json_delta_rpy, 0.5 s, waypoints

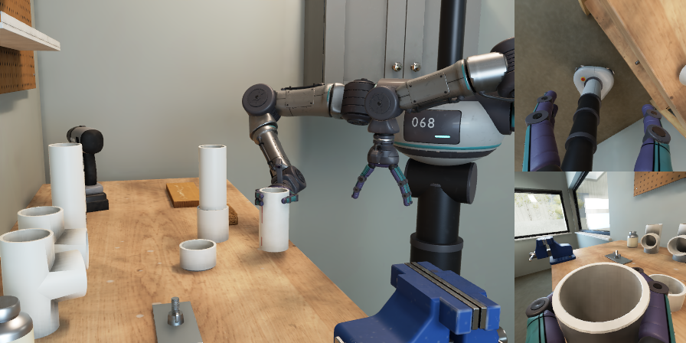R 314 -252 119, 96 29 0, 29 -96 0, 35, tips 0 -24 94, 8 22 95, -8 22 96. L 272 -47 142, 0 0 -100, 0 -100 0, 83, tips 0 50 96, 8 -49 97, -8 -49 97. Camera 1221 254 362, -85 -50 -18, -51 86 0

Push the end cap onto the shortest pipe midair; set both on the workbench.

{"right": {"position": {"x": 70.1, "y": 66.7, "z": -0.7}, "rotation": {"roll": -0.1, "pitch": 0.3, "yaw": 1.4}, "grip": 0.24, "thumb": {"thumb_x": 0.0, "thumb_y": 33.8, "thumb_z": -16.9}, "index": {"index_x": 0.0, "index_y": -31.1, "index_z": -13.0}, "middle": {"middle_x": 0.0, "middle_y": -32.1, "middle_z": -14.0}}, "left": {"position": {"x": -0.3, "y": 0.3, "z": 0.0}}}
